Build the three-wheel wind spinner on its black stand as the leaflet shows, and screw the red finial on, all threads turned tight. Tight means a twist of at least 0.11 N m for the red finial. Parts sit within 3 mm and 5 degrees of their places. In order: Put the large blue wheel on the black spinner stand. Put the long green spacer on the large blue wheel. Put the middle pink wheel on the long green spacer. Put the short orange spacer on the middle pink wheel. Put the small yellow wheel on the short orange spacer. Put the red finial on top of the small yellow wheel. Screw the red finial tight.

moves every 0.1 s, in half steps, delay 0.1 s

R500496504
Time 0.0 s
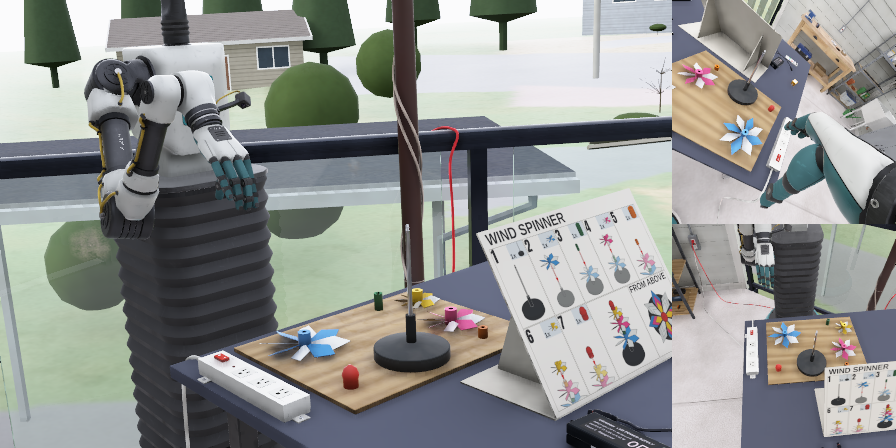C513 R449574622500600500562500421096t515488623i521606624m504606625r487607622l472604602e388588659

Rm500498500
Ri498500500m500481499r500489501l500498501
Ri496500500m500456485r500458494l502476507
Ri495500500m502445462r502437467l506446496
Rm502460457r503450448l507439468
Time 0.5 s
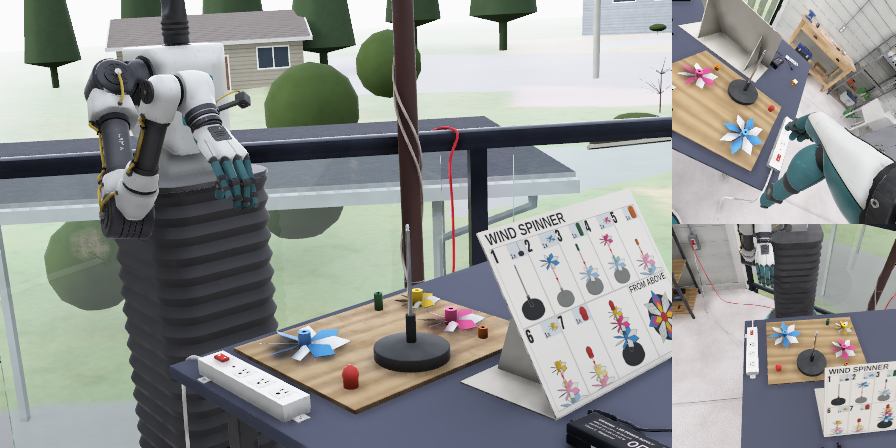C513 R449574622500600500562500421091t515488623i519605624m504583622r487589622l472597606e388588659

Ri498500500m502483470l505462455
Rl501489465
Rm500499494l500500486
Rm500500495r500500498l501500496
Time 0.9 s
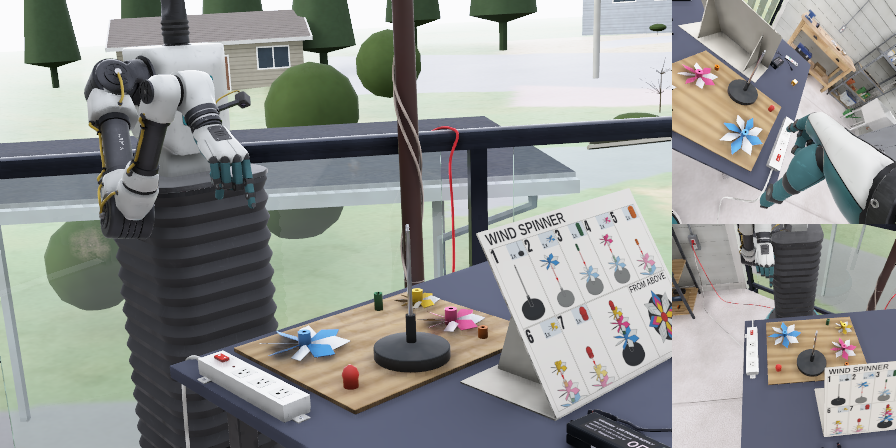C513 R449574622500600500562500421072t515488623i516605624m506544579r490539571l479537566e388588659

R502492502r500501496l501501497
R500476502l500501497e496480498
R500458504l500501498e496460500
R500442504r500500499e494446500
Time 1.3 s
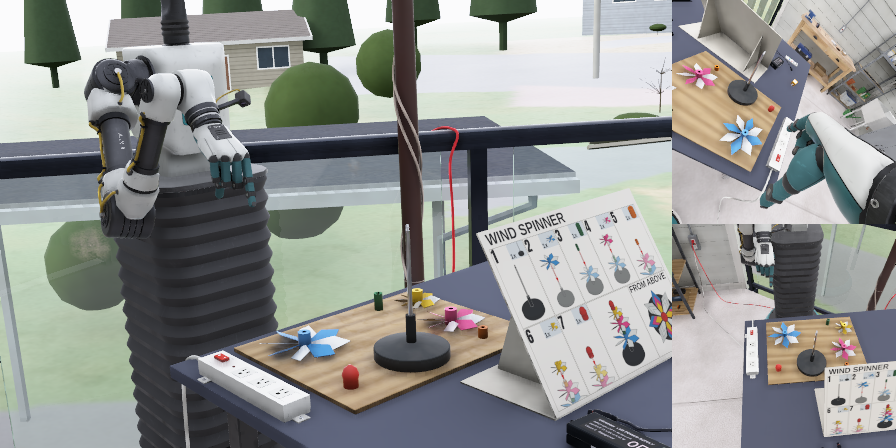C513 R449573622500600500562500421072t515488623i515605624m506544574r490540567l479539560e389587658

R500444504e496446500
R500452504e494452500
R500464502e490460505
R500480502e488476507
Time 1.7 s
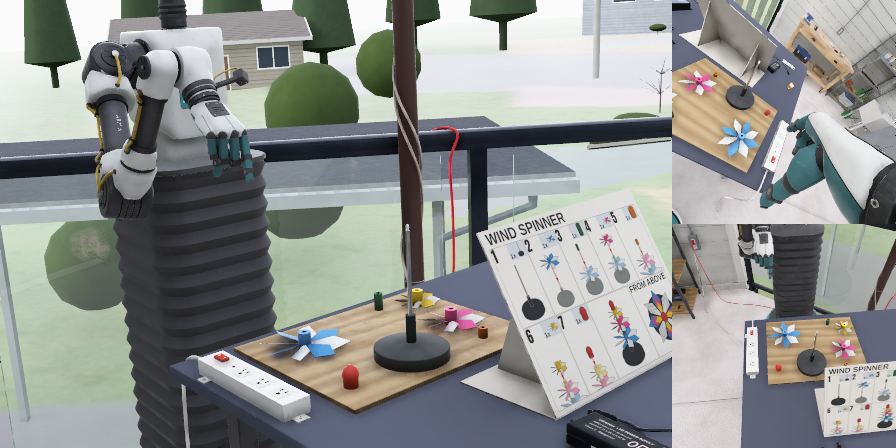C513 R449562622500600500562500421072t515488623i515606624m506544574r490540567l479539560e389576658

hold
hold
hold
hold
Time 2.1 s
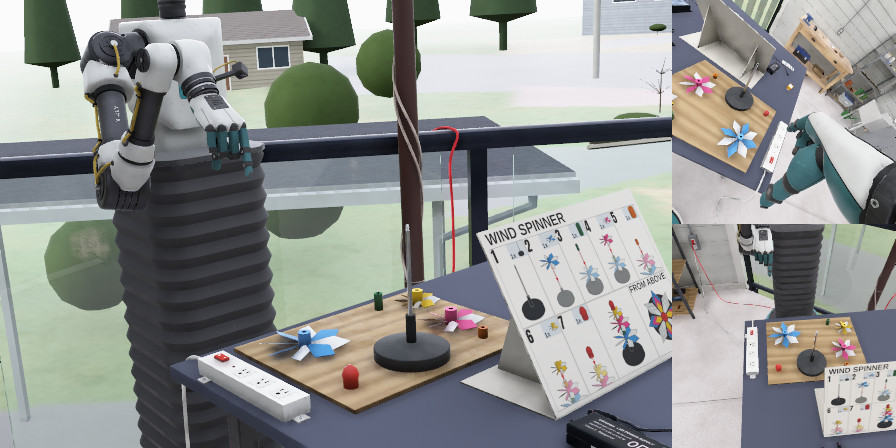C513 R449560622500600500562500421072t515488623i515606624m506544574r490540567l479539560e388573659

R502494504
R506500502504504496500t500503501i500497501r500500499
R512512495513512485500t500509502i500492502m500500498r500500498l500500499
R519524485527522474500t500505502i500495502m500500499r500500499l500501500
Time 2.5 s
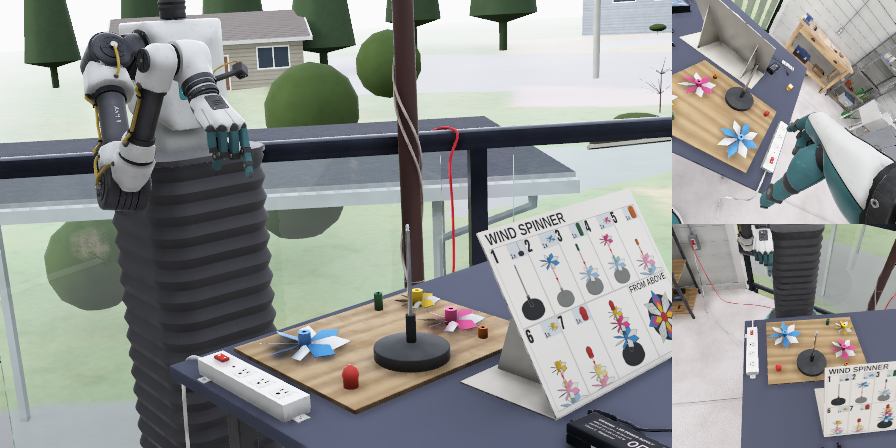C513 R449560622501600501561500421071t515488623i515605624m506544574r490540566l479539560e388573659

R529532476540532462500t500499500i500501500m500500501r500500501l500500501
R536532472549542451500t500498500i500501500m500500501r500500501l500500501
R540528470555550445500
R540520468557552445500t500504501i500496501
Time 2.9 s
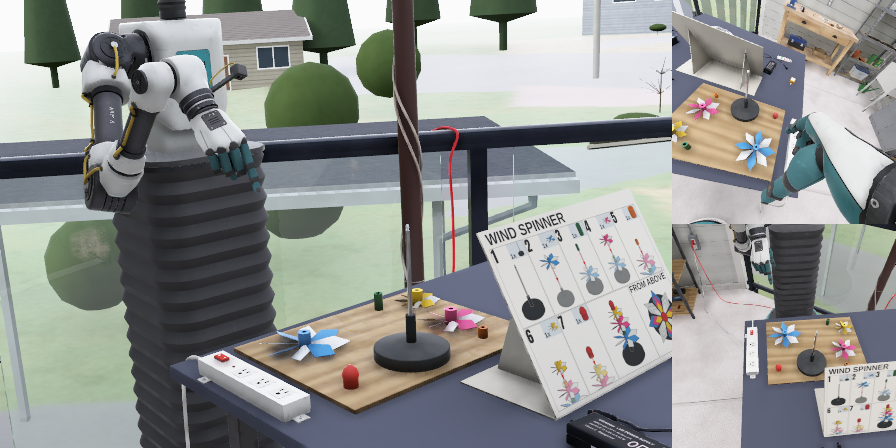C513 R455566619526594522545508411067t515491624i515602625m506544574r490540566l479539560e381573658

R540512464557554447500t500518503i500483503m500500498r500501498l500500498
R538504460559554447500t500503500i500497500m501500500r499500500l500500499
R538500456559556447500m500500501
R535496452559556447500t500504500i500495500m500500499r500500499
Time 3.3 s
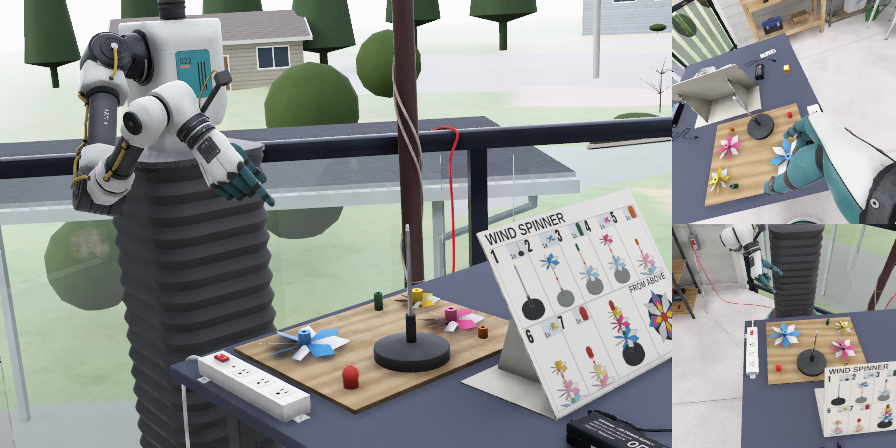C513 R465569612567565537519534408049t515503626i515590628m506544573r490540565l479539559e376574658

R535492450559556447500t500499499i500501499m500500501r501500500l500500501
R533490448559554445500t500501499i500499499
R529488446559554445500m500500501r500500501
R527488444559552445500t500502499i500497499
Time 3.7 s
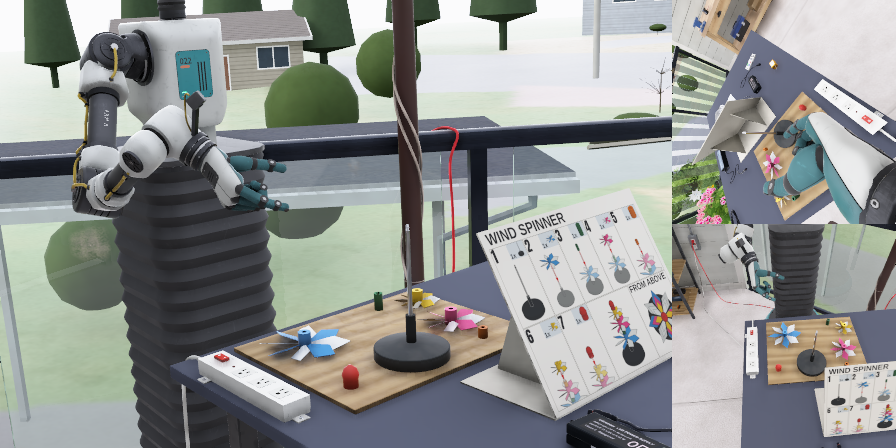C513 R473566601595521525505565424052t515501625i515592626m506543574r491540565l478539560e376575660

R523486445559550443500t500504500i500496500
R523484447559548441500t500517500i500483500m500500497r500500498l501500498
R519482447559548439500t500506500i500494500m500500499r499500500l501500500
R519482451559546437500t501517499i501483499m500500498r500500498l500500498
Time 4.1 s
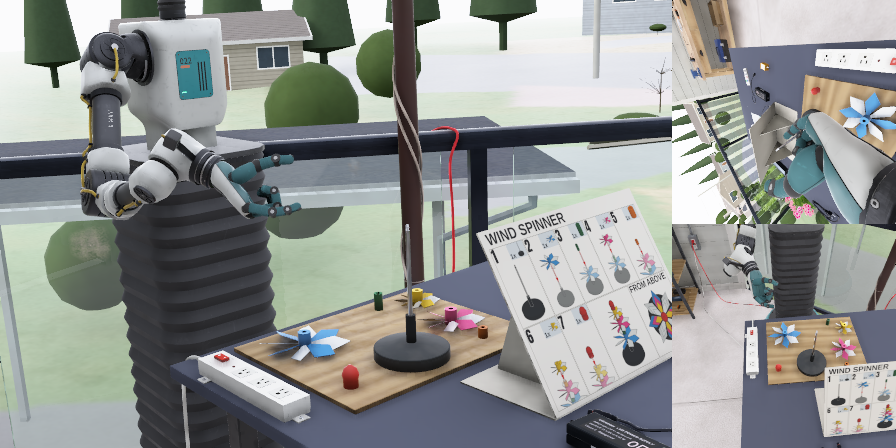C513 R478563588598480491514587453043t515506625i515585626m506544574r490540566l479539559e380577662

R517480451558544435500t500497500i500505500m500500502r500500501l500500501
R512476455552542433500t499498500i499504500
R503470454546542431500t499495500
R483460453532544434500t500503500i500497500
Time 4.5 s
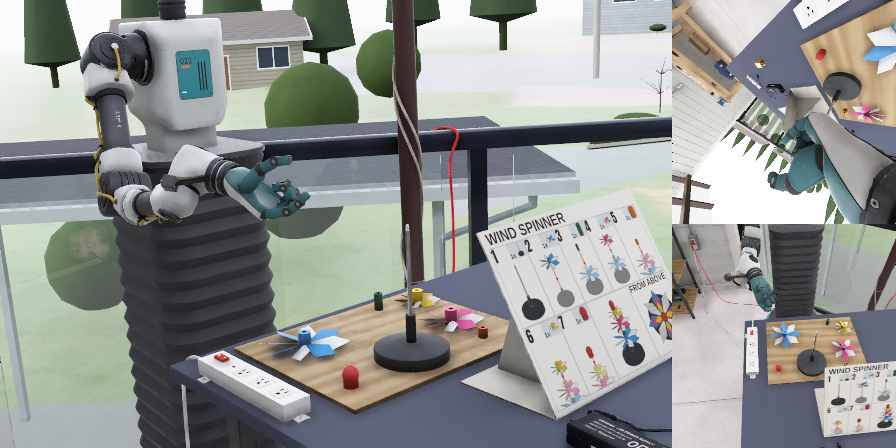C513 R480558576574453451543588480035t515512625i515581626m506544574r490540565l479539559e387578665

R455444448511550443500i500496500
R442440457494548458500t500506500i500495500
R451454475489536475500t500501500i500499500e521502511
R465474488491522488500t500510499i501490499m500500499r500500499l500500499e519504513
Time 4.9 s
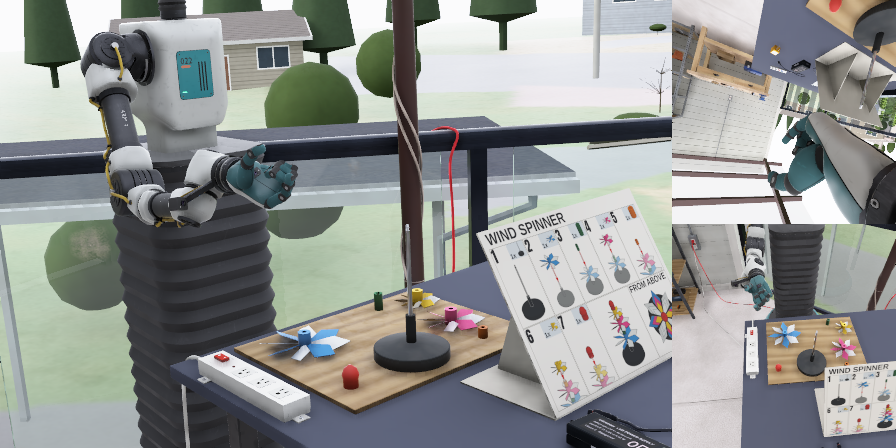C513 R472549565533438428567569472030t515516625i515578625m506544575r490540566l479539560e392577666

R474484493496516494500t500502500i500497500m500500499r500500501l501500500e506502508
R474480495494516494500t501514497i502485497m500500499r500500499l500500499e494500498
R474478497492516492500t500498500i500502500m500500501r500500501l500500501
R476480497492516492500m500500501
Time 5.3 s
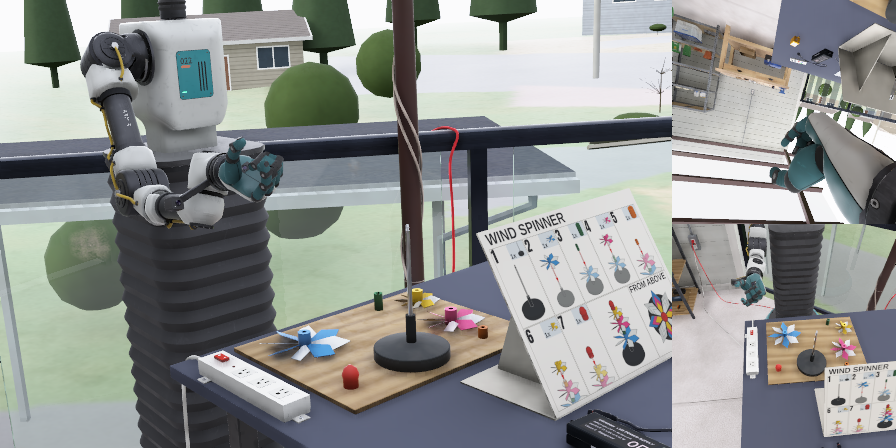C513 R465545562519434428567562460020t515523624i516570625m506544574r490540566l479539559e394578668

R476480497494514494500
R476480495494514494500
R464476496493520484500
R442470495492532468500
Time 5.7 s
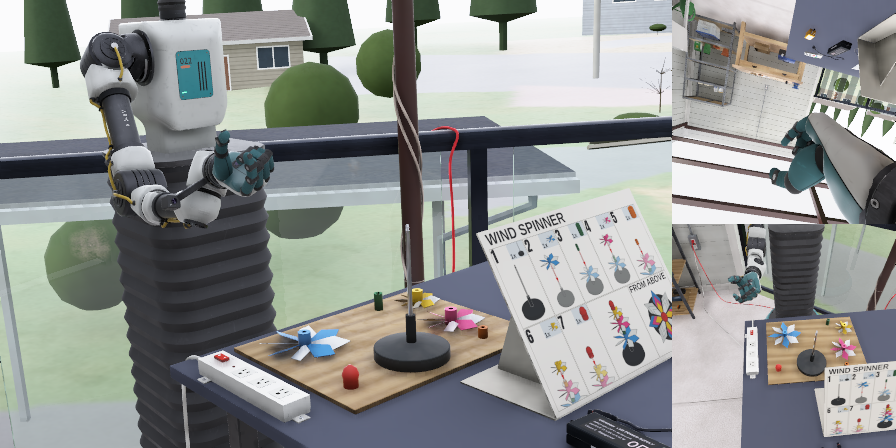C513 R460542561509430430566557451024t515520624i516574625m506544574r490540566l478539560e394577667

R434476496499536446500
R448490499508530427500
R468504504513520413500l500500499
R484512507515514407500
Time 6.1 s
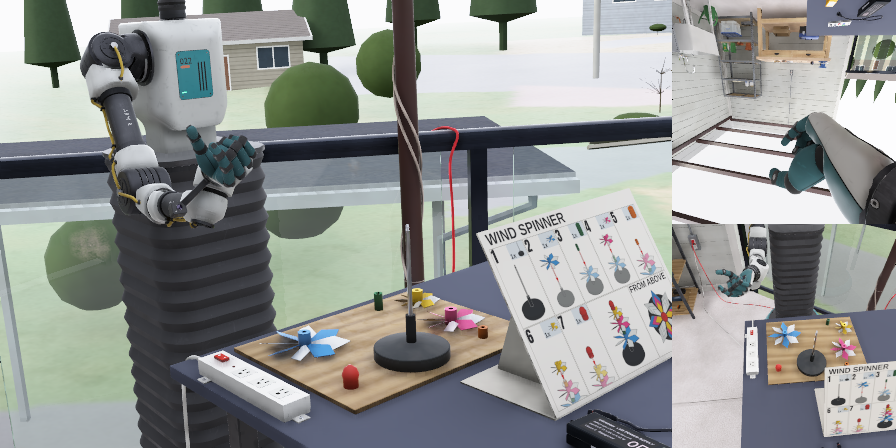C513 R447539559472433432569535437024t515519624i516574625m506544574r490540566l478539560e397576668

R490514507513512407500
R494512506511512413500
R494508506508510429500
R496504506505508448500
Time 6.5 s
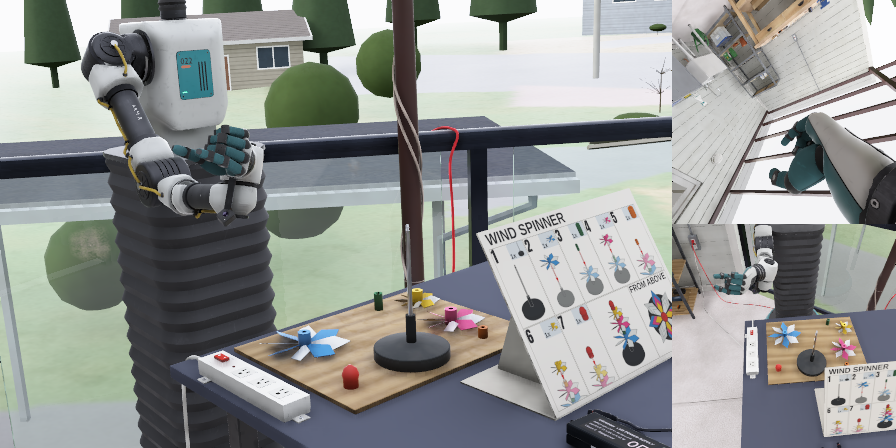C513 R443543560435469431573497432025t515519624i516574625m506544574r490540566l478539559e407572668

R498502506504506468500
hold
hold
hold
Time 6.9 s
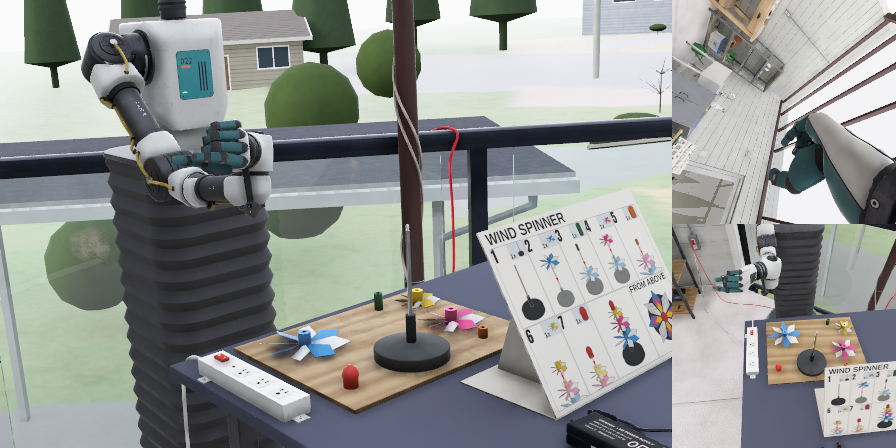C513 R442545560426489433567481429025t515519624i516574625m506544574r490540566l478539559e411570668

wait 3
R500492506
hold
hold
R500496504
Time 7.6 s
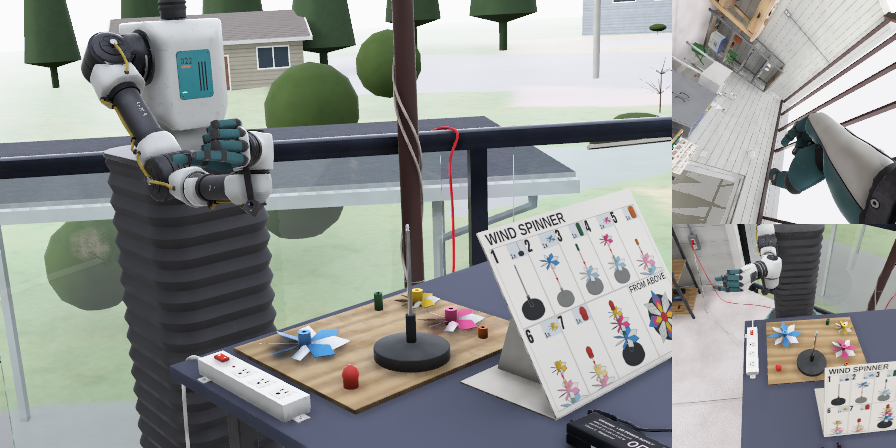C513 R442545561426489433567481429025t515519624i516574625m506544574r490540566l478539559e411570669

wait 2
R498498502501504486500
R496500500502510468500
R496500500503518448500
R496500500504524434500
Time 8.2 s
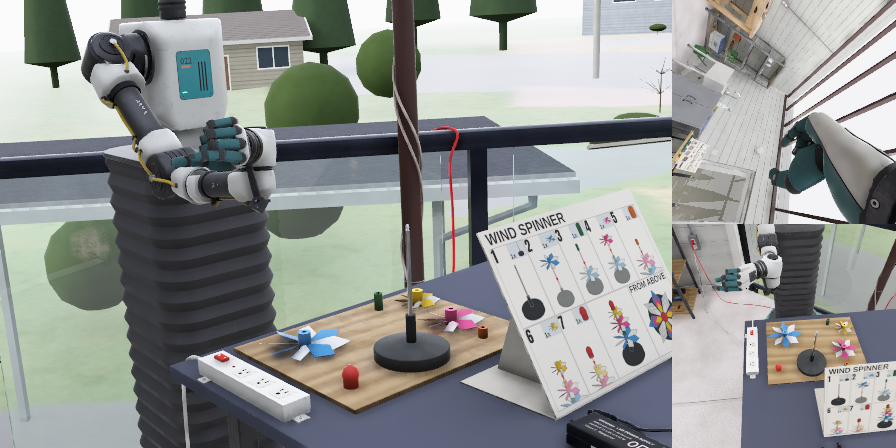C513 R441546560423500436561473426025t515519624i516574625m506544574r490540566l478539559e413568668

R498496502506528424500
R498494502508532419500
R498492504507534417500
R496492504507536417500
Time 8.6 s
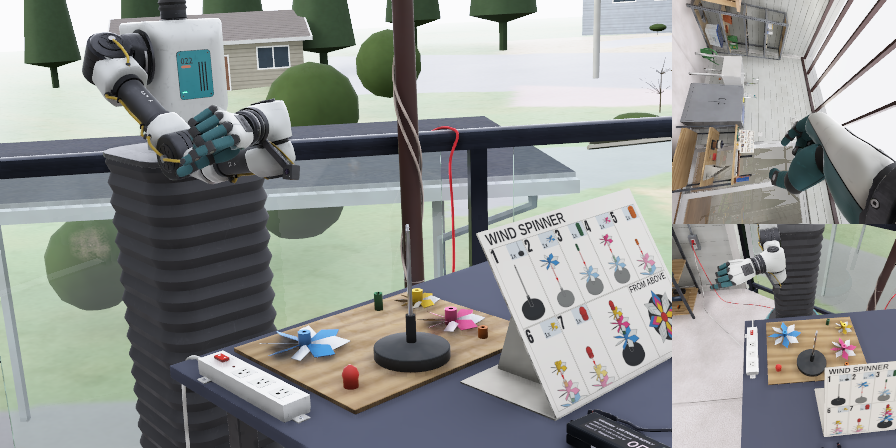C513 R440548560423543453526454415025t515519624i516574625m506544574r490540566l478539559e420558664

R492494502509536417500
R490496499511538417500
R490500497512538419500
R490502497514540421500
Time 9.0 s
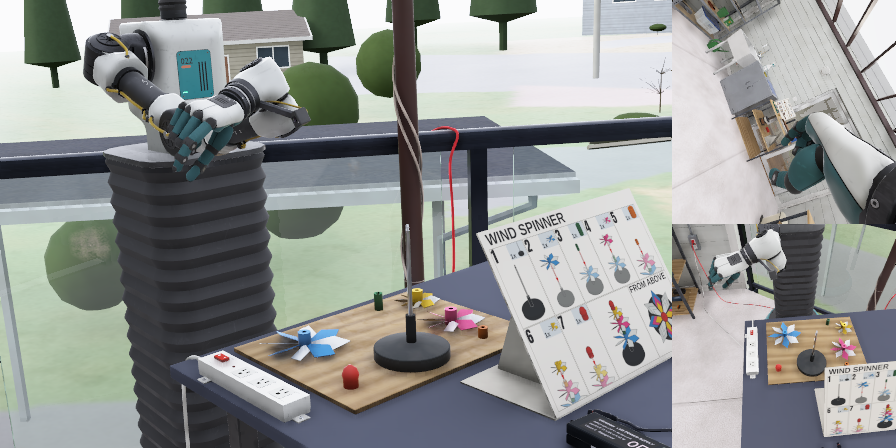C513 R440550561450583474478458412025t515519624i516574625m506544574r490540566l478539559e424545658

R490506499516542423500
R490508499518544423500
R490510501520544431500
R490506503519540441500
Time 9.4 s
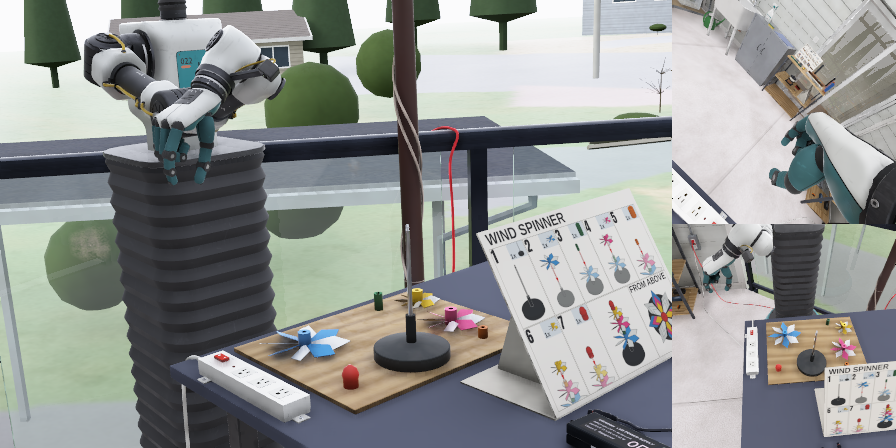C513 R440553560494600492439490422025t515519624i516574625m506544574r490540566l478539559e422536651

R492502504516532457500
R494500504512522471500
R498498504507512486500
hold
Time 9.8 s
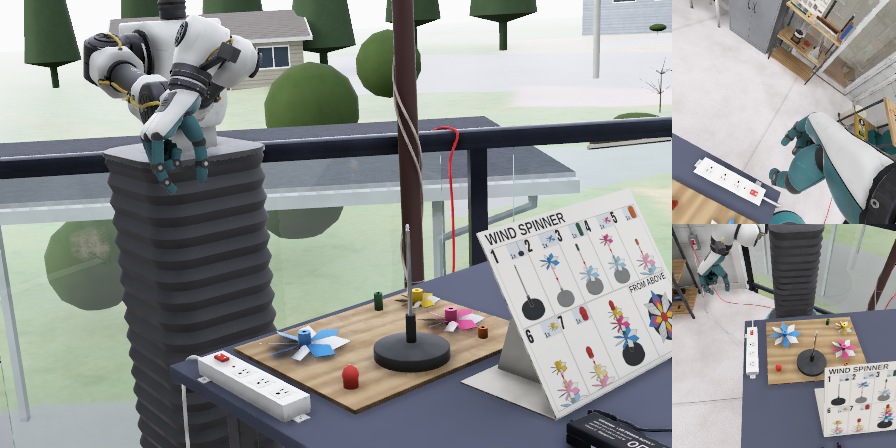C513 R439554560521598500425516436025t515519624i516574625m506544574r490540566l478539559e418532646

hold
hold
B502502502
B507507507
B514514515
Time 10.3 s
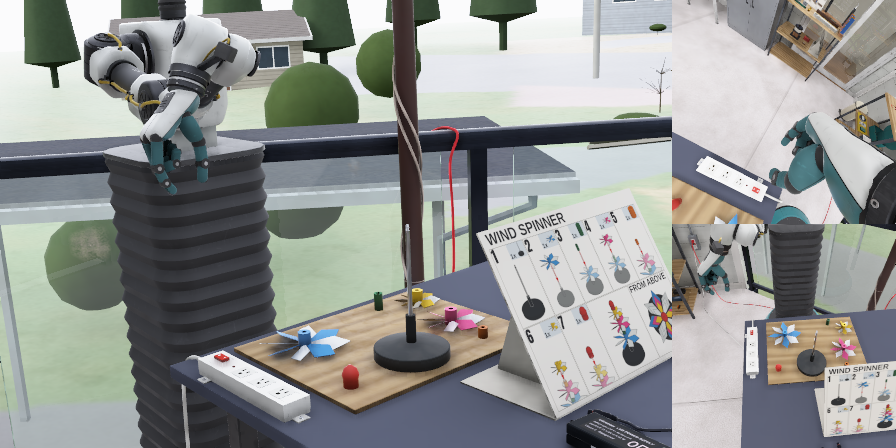C513 R440554561522598501425517436025t515519624i516574625m506544574r490540566l478539559e418531646

B521522523
B527529531
B532535537
R506498502500500500500 B537539541
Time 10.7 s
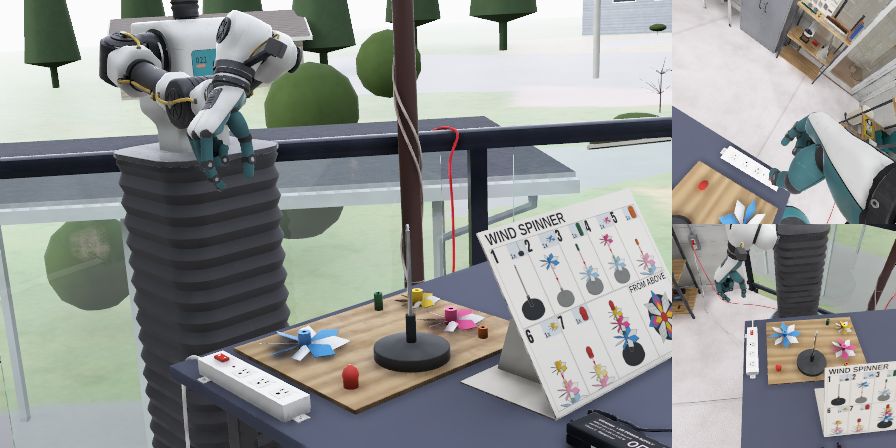C513 R463554562522598502429517432025t515519624i516574625m506544574r490540566l478539559e437531646

B540542544
B540544546
B540544547
B539542545
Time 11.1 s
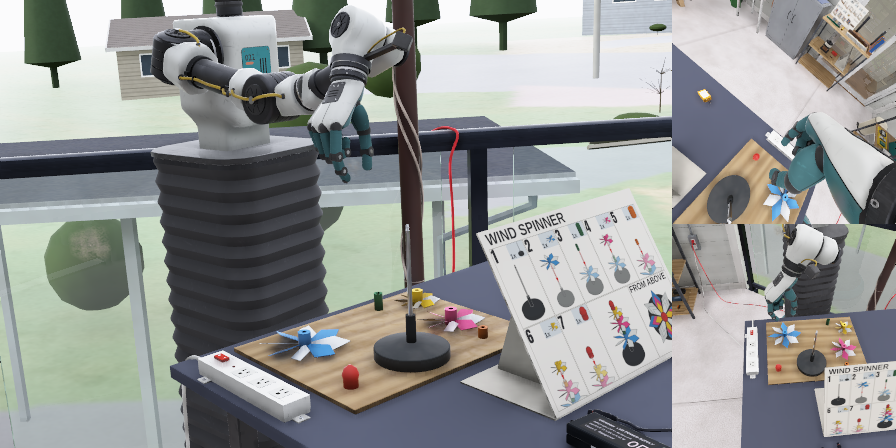C513 R511554569521598505439518423025t515519624i516574625m506544574r490540566l478539559e473531649

B537540542
B534536538
B529530532
B523524526
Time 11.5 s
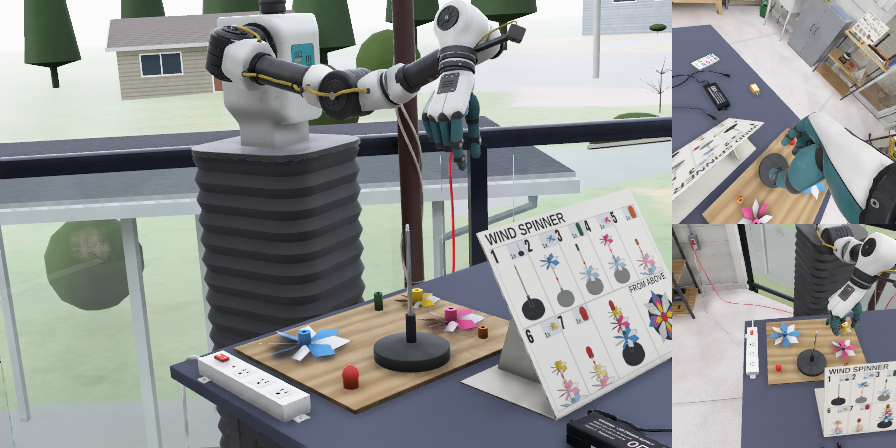C513 R556554583520598508449517416025t515519624i516574625m506544574r490540566l478539559e507531657

B516517517
B509509509
hold
hold
